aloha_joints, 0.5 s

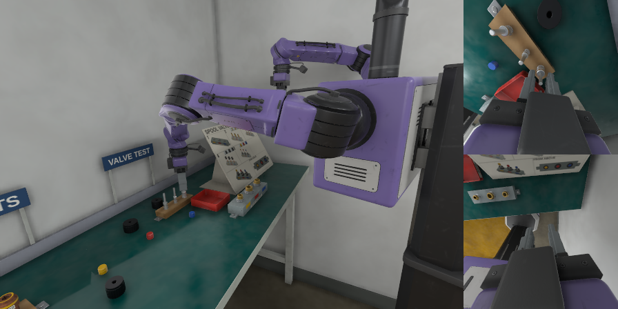R joints 138 43 66 100 -16 -117 67, 460 -181 348, 0 0 -100, 39 -92 0, 31. L joints 106 28 49 68 -40 -78 110, 618 240 70, 0 0 -100, 87 -49 0, 24. Torso joints 711. Base. Camera -122 651 419, 71 -65 -27, -68 -73 -5
[1.849, 0.497, 0.852, 1.180, -0.697, -1.364, 1.927, 0.26, 2.411, 0.751, 1.147, 1.749, -0.284, -2.036, 1.177, 0.33, 0.711, 0.000, 0.000, 0.000]

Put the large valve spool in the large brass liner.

[1.848, 0.496, 0.852, 1.179, -0.698, -1.362, 1.926, 0.00, 2.411, 0.751, 1.147, 1.749, -0.283, -2.036, 1.177, 0.33, 0.711, 0.000, 0.000, 0.000]
